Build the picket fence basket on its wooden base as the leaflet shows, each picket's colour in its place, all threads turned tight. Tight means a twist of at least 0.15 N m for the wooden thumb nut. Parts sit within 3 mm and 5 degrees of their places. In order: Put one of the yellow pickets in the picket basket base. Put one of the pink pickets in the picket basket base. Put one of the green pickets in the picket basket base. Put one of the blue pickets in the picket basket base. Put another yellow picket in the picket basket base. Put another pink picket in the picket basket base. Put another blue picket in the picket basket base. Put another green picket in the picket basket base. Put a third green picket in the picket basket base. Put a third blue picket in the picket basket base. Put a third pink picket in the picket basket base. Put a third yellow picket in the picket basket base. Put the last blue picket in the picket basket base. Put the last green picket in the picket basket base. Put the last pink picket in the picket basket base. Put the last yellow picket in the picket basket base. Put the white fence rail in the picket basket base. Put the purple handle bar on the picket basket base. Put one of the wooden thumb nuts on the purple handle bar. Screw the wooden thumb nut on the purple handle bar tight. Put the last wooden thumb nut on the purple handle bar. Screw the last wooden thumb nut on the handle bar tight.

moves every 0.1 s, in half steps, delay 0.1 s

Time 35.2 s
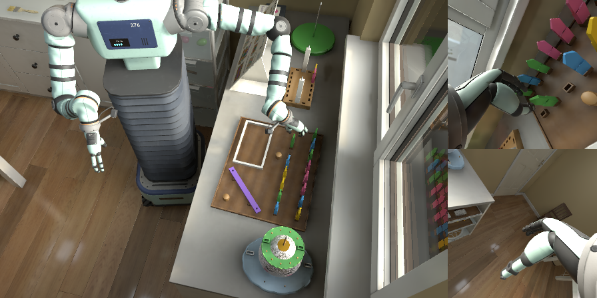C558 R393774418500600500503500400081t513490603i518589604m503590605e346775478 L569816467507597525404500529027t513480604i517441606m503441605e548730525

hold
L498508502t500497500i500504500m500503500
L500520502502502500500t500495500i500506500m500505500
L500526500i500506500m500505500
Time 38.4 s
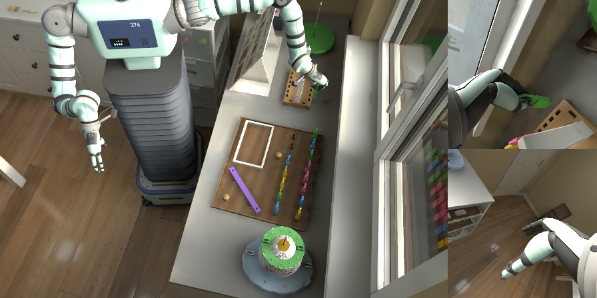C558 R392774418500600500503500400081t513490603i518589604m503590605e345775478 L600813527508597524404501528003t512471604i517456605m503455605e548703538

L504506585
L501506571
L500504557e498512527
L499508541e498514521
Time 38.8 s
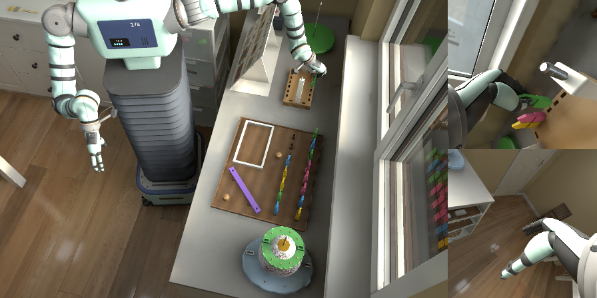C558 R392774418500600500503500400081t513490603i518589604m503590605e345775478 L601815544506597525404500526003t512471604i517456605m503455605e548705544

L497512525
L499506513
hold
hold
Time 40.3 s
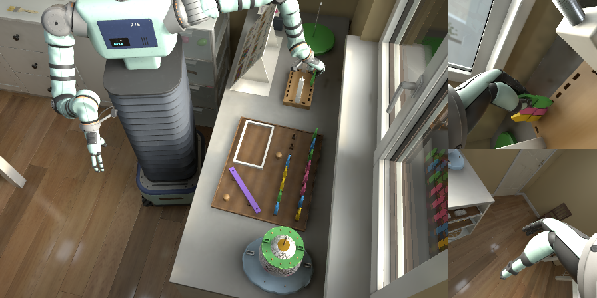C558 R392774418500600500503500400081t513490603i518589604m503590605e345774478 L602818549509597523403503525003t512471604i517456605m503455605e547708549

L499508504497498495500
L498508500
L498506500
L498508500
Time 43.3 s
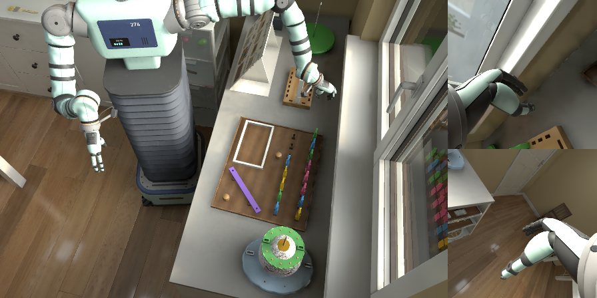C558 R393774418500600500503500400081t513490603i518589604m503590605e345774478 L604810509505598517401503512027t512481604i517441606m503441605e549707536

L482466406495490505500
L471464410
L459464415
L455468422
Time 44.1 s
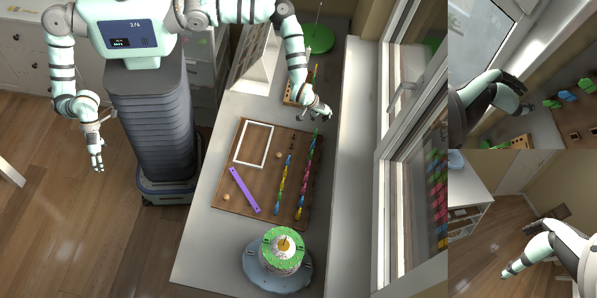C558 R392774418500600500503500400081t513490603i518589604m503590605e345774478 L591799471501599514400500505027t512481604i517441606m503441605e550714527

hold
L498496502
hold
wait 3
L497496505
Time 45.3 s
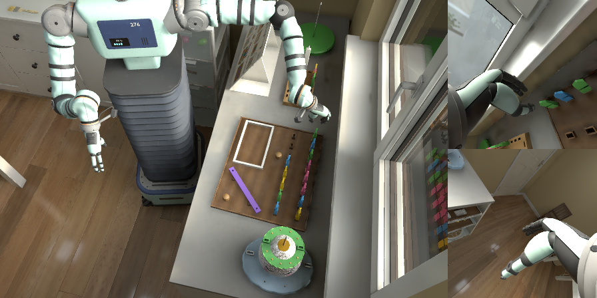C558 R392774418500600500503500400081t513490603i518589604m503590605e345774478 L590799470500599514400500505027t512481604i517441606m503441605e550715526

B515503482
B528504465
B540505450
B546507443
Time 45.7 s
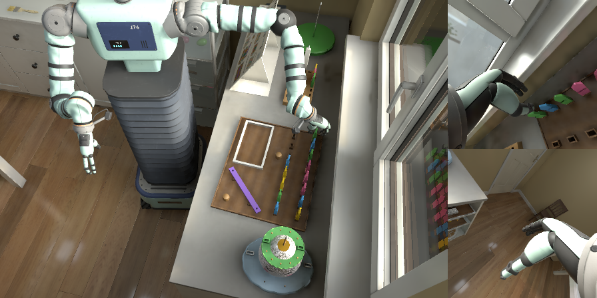C558 R385773413500600499495499400081t513490603i518589604m503590605e344774476 L586798450502599513401500512027t512481604i517441606m503441605e550715512

B546507443
B540506450
B529504465
B514502483
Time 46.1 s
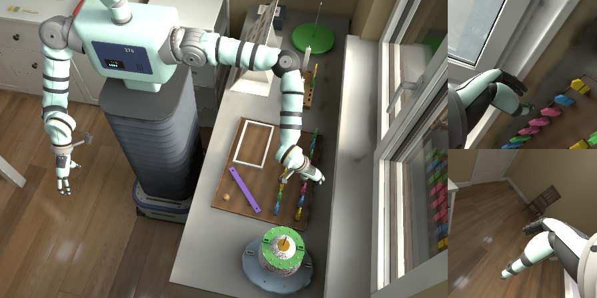C558 R369775396500600501479501402081t513490603i518589604m503590605e338774469 L573800400504599515404500528027t512481604i517441606m503441605e548715470

hold
hold
hold
hold
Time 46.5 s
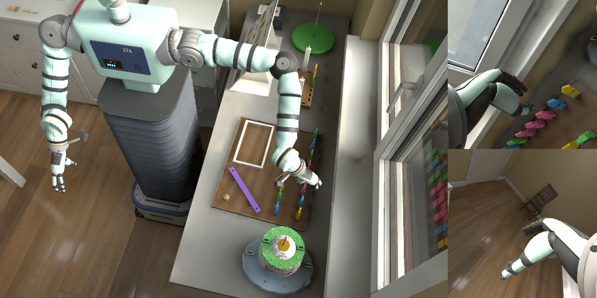C558 R367773399500600499478499403081t513490603i518589604m503590605e337775469 L571798399504599513405500530027t512481604i517441606m503441605e547714463

hold
hold
hold
hold
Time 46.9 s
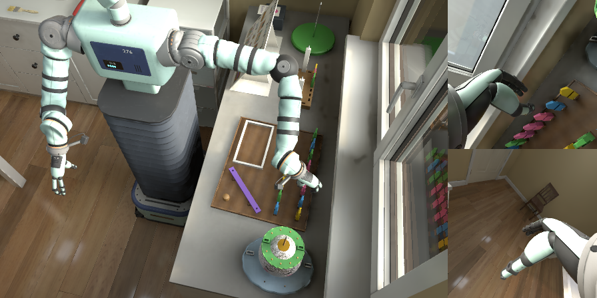C558 R367774396500600501478501403081t513490603i518589604m503590605e337774468 L571799397504599514405500530027t512481604i517441606m503441605e546715463

hold
L484492508
L468494507
L463518507
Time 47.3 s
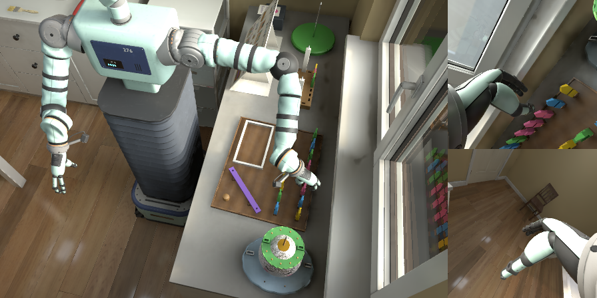C558 R367774398500600500478500403081t513490603i518589604m503590605e337774468 L570798399504599513405500530027t512481604i517441606m503441605e547714463

L470546506
L504558500
L536558495
L535548498
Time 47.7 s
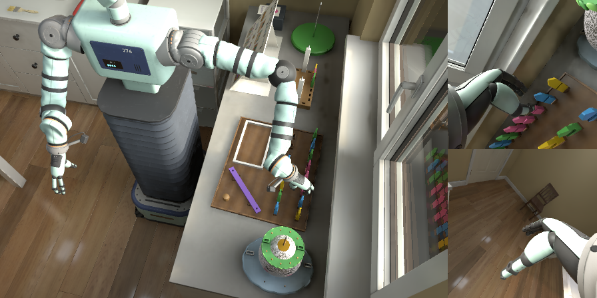C558 R367774397500600500478500403081t513490603i518589604m503590605e337774468 L567809399504599514404500530027t512481604i517441606m503441605e546722463

L520534499
L507514501
hold
hold
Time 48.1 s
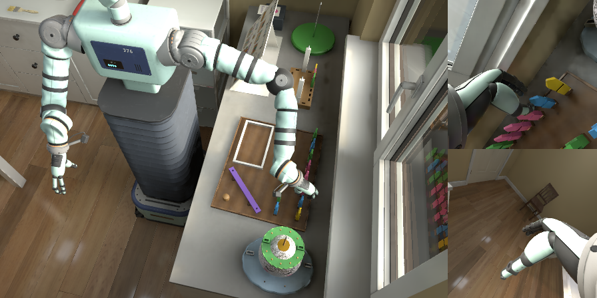C558 R367774397500600500478500403081t513490603i518589604m503590605e337774468 L571816398504599514404500530027t512481604i517441606m503441605e545730462

L499496503
L499500503t501497500i500504500m500502500
L498508501499498498500t501495500i500506500m500505500
L500518500i500506500
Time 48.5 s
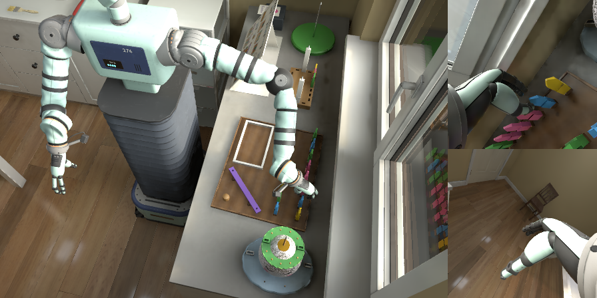C558 R367774397500600500478500403081t513490603i518589604m503590605e337774468 L571816398504599514404500530026t512480604i517442606m503442605e545730462

L500524500t500496500i500506500m500505500
L498526501498500501500t500497500i500506500m500505500
L499522503t500497500i500506499m500505500
L497516504t500497500i500507499m500505500
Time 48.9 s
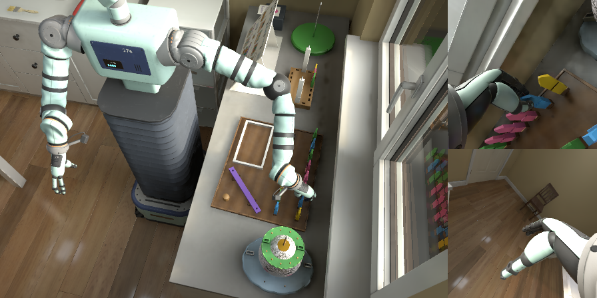C558 R367774397500600500478500403081t513490603i518589604m503590605e337774468 L571822398504599513404500529013t513475604i517450606m503449605e543735461

L499506503t500496500i500506500m500505500
Lt500496500m500505500
L498498501t500501500i501500500m500505500
Lt500499500i500503499m500500499
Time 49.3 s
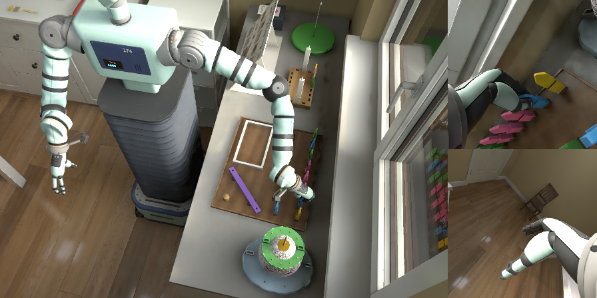C558 R367774397500600500478500403081t513490603i518589604m503590605e337774468 L571824398504599513404500529005t513472605i517455606m503454606e542737460

Lt500494498i500506498m500500499
Lt501488497i499508498m500501499
Lt501488496i499508497m500503499
L499494503i499508497m500504499
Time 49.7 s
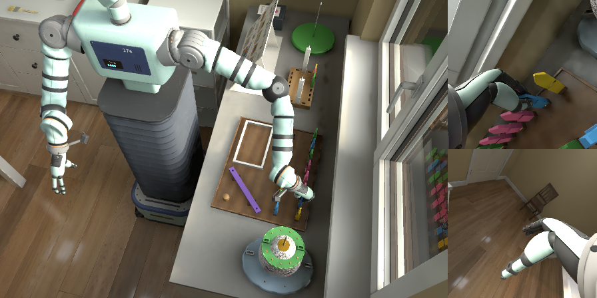C558 R367774397500600500478500403081t513490603i518589604m503590605e337774468 L571825398504599513404500529004t513471604i518456606m503454605e542738460

L497482504t501489496i499509496m500504498
L497466504
L499456503i499508497
L500448504500502500500
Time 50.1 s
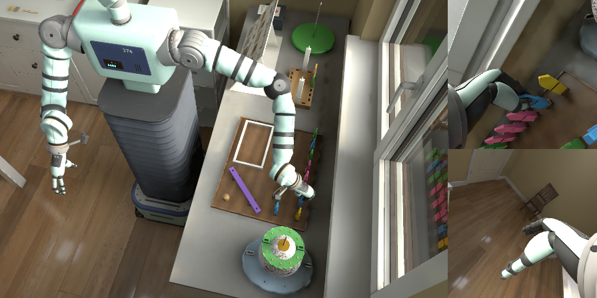C558 R367774397500600500478500403081t513490603i518589604m503590605e337774468 L571821398504599512404500529003t512472604i518457605m503455605e543735461

L501432506500504500500
L501418511500506500500
L505408524500508500500
L513402540500510500500
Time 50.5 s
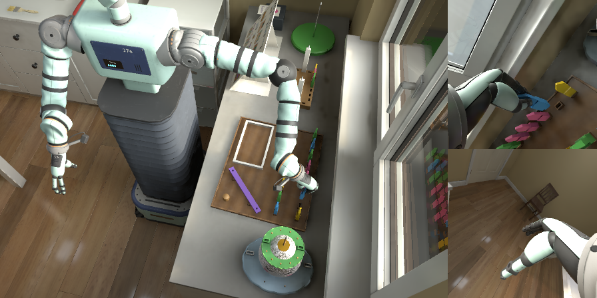C558 R367774397500600500478500403081t513490603i518589604m503590605e337774468 L572805399505599512405501532003t513471604i517457606m503455605e546722464

L529414557501510502500
L542430571503510501500
L555446578503510501500
L561458581501510502500
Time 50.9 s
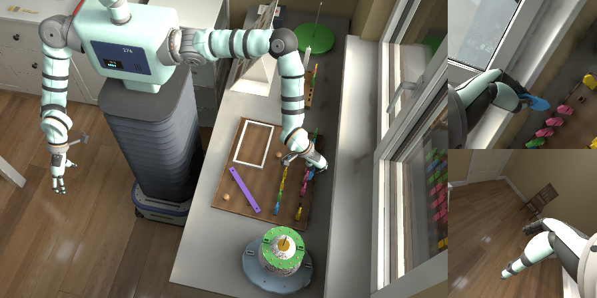C558 R367774397500600500478500403081t513490603i518589604m503590605e337774468 L579789412506599511408501540003t513471604i517457606m503455605e543692464

L560468588500506500500
L553480597
L530500599
L506518593
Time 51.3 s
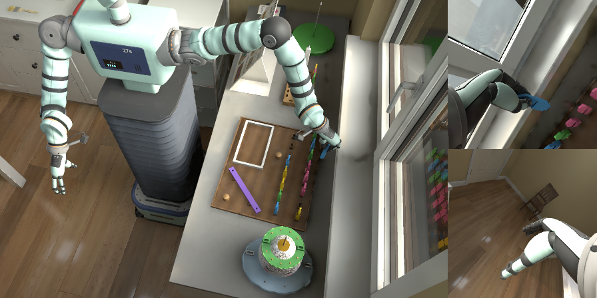C558 R367774397500600500478500403081t513490603i518589604m503590605e337774468 L592784432506599511410501544003t513471604i517457606m503455605e537679462

L494524568502502499500
L489524541
L492514520
hold
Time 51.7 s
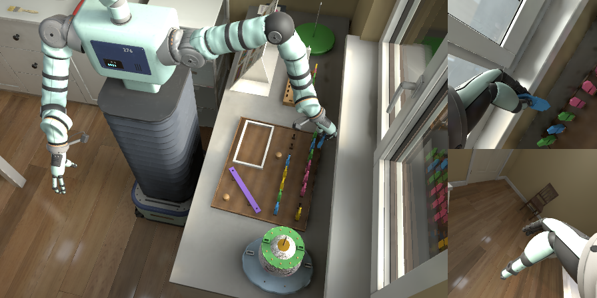C558 R367774397500600500478500403081t513490603i518589604m503590605e337774468 L591789444506599512410501544003t513471604i517457606m503455605e539680468

L497498504
hold
B499500501
B492498510
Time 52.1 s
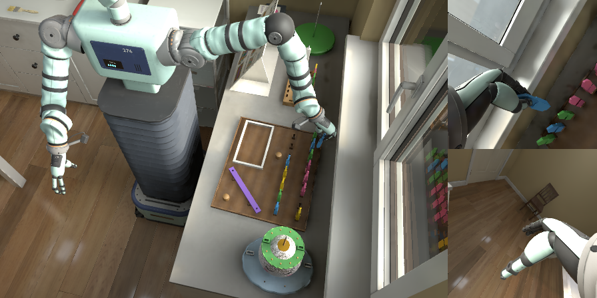C558 R367774397500600500478500403081t513490603i518589604m503590605e337774468 L591790444506599512410501544003t513471604i517457606m503455605e539681468

B480495527
B468492543
B459490554
Lt502489497i499509496 B455488559
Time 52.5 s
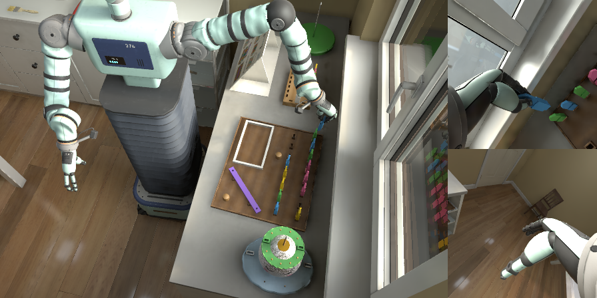C558 R375775400500600501485501401081t513490603i518589604m503590605e340775471 L594790465506599513407500537003t513471604i517456606m503455605e541680486

L496494508498500501500 B457489556
B465492545
B478494530
B491497513
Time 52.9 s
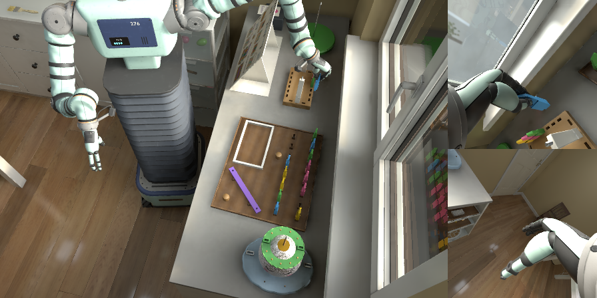C558 R392773419500600499503499400081t513490603i518589604m503590605e345774477 L596789521503599512402501520003t513471604i516457606m503455605e541680525

hold
hold
hold
L498496511
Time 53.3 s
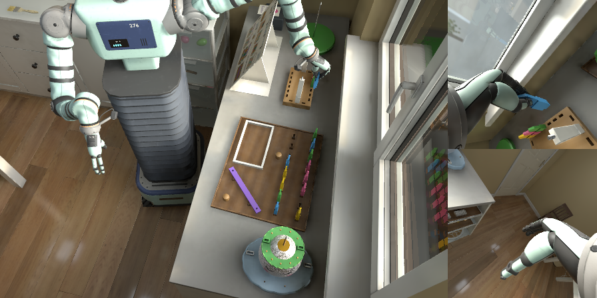C558 R393775416500600501504501400081t513490603i518589604m503590605e345774477 L596790520503599513402500519003t513471604i516456606m503455605e541681530

hold
hold
hold
hold
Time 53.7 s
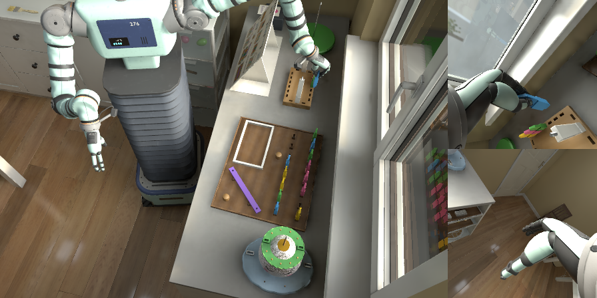C558 R393774418500600500504500400081t513490603i518589604m503590605e345774478 L596790522503599513402500519003t513471604i516456606m503455605e541681531

hold
L502478500
L510458500498502502500
L536452497494506509500
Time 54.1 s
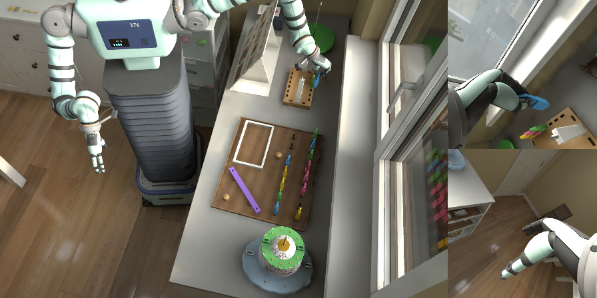C558 R393774417500600500504500400081t513490603i518589604m503590605e345774477 L597787520502599513402500519003t513471604i516456606m503455605e540679530

L565460497491508514500
L575492517489510518500
L563528540489512518500
L519554553492514512500
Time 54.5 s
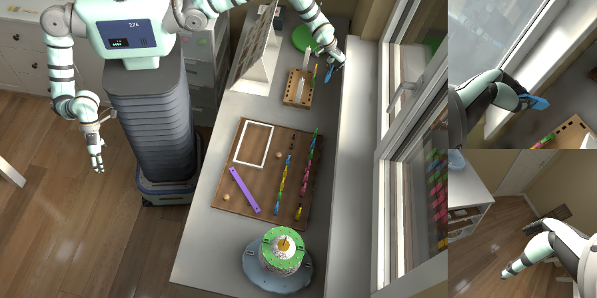C558 R393774417500600500504500400081t513490603i518589604m503590605e345774477 L610783523491599506404489526003t513471604i516456606m503455605e542682532

L479564555496514501500
L463560548502506489500
L461554541507498484500
L462554536509494486500
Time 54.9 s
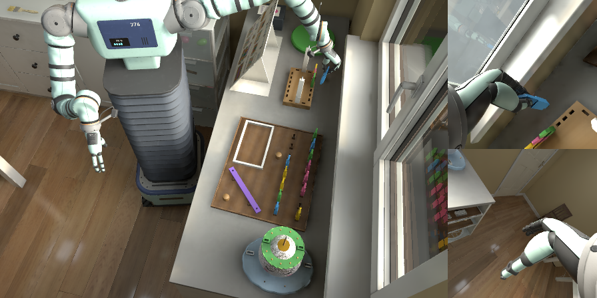C558 R393774417500600500504500400081t513490603i518589604m503590605e345774478 L608796533490599504406489533003t513471604i516457606m503455604e545693535

L468558531509494486500e511538483
L473558526509494486500e511544485
L479552525508494488500e509544486
L485542515505496493500e507542486
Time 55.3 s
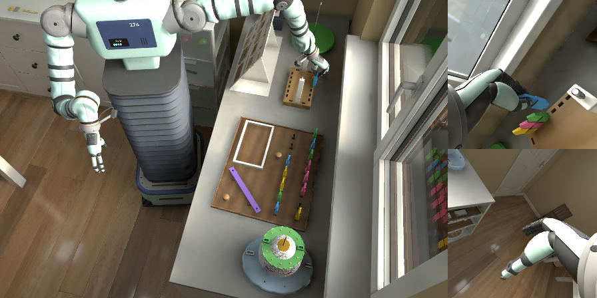C558 R393774417500600500504500400081t513490603i518589604m503590605e345774477 L601810540501599511404498528003t513471604i516457606m503455604e548700531

L487534509e504534489
L493522504e502526491
L496510501e502516498
L498500500
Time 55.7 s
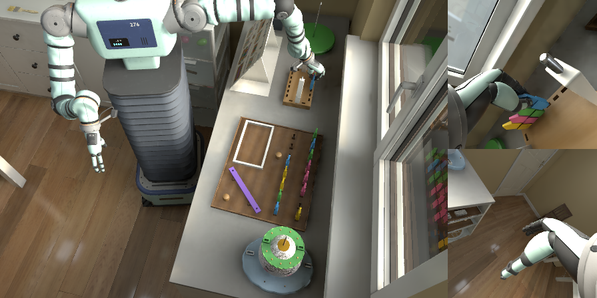C558 R393774417500600500504500400081t513490603i518589604m503590605e345774478 L599818542503599513404500527003t513471604i516457606m503455604e549708529

hold
hold
L498496502500498498500
L501500504498498498500t500489497i501509497
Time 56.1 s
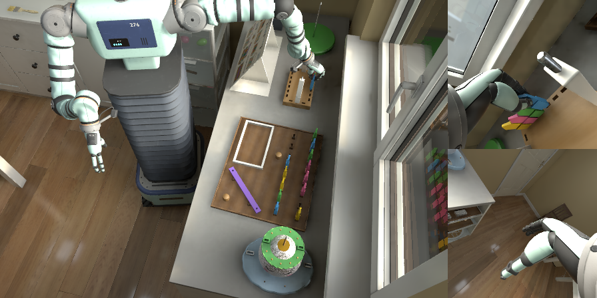C558 R393774417500600500504500400081t513490603i518589604m503590605e345774477 L599818542503599513404500527003t513471604i516457606m503455604e549708529

L502504508496498499500
L502506508495498497500
L499506504
L498506500t501488496i498507497
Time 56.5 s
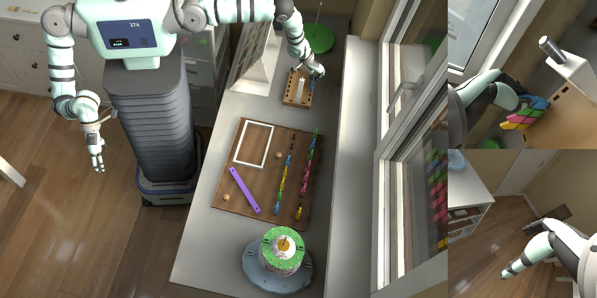C558 R393774417500600500504500400081t513490603i518589604m503590605e345774477 L600820543505599510403502525003t512472605i519458606m503455605e549711529

L498508500
L498508500
L498510500
L498508500
